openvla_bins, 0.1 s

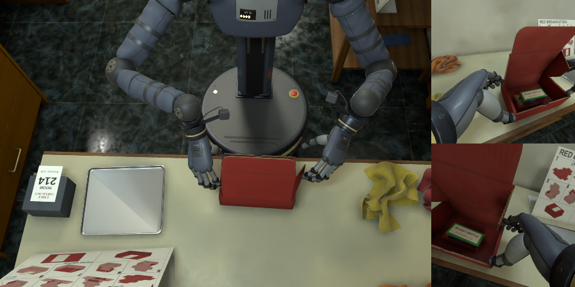R 13 77 1212, 46 41 79, -14 91 -40, 80, tips 19 -1 124, 23 94 126, 4 94 125, -13 95 121, -27 94 107. L 255 48 1160, -59 35 73, 8 -87 49, 82, tips 14 1 124, 20 -97 125, 4 -95 125, -13 -94 122, -27 -94 107. Base. Camera 1218, -7 -42 -90

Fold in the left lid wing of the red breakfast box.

128 128 128 128 128 128 210 128 128 128 128 128 128 128 128 128 128 128 128 128 128 128 118 128 129 125 126 124 210 128 128 128 128 129 128 128 128 128 128 128 128 128 128 128 128 128 128
